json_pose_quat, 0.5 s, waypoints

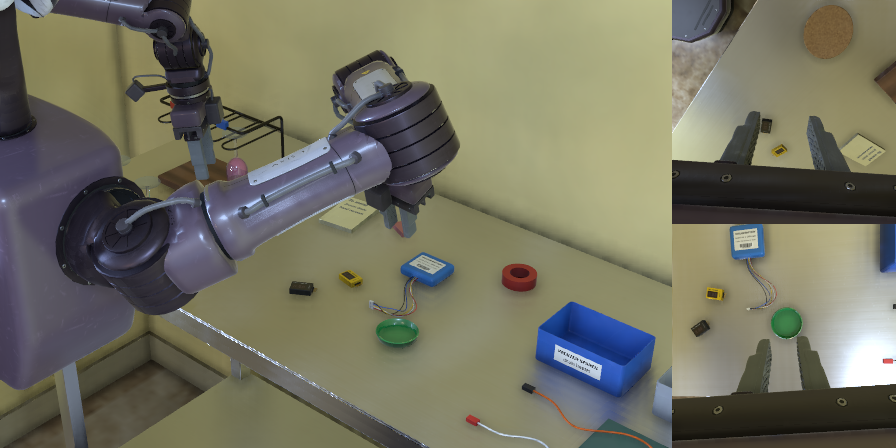R 585 -162 230, 34 10 -94, 4 -100 -9, 24. L 540 213 220, 8 -10 -99, 81 58 0, 45. Camera -547 -1046 1067, 64 58 -50, 66 -75 -1
{"right": {"position": [0.585, -0.162, 0.230], "rotation": [0.047, -0.984, -0.011, -0.173], "gripper": 0.024}, "left": {"position": [0.540, 0.213, 0.220], "rotation": [0.057, 0.455, 0.888, -0.029], "gripper": 0.045}}

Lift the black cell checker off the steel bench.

{"right": {"position": [0.619, -0.118, 0.164], "rotation": [0.145, -0.942, 0.095, -0.287]}, "left": {"position": [0.554, 0.176, 0.157], "rotation": [0.130, 0.749, 0.650, -0.018]}}
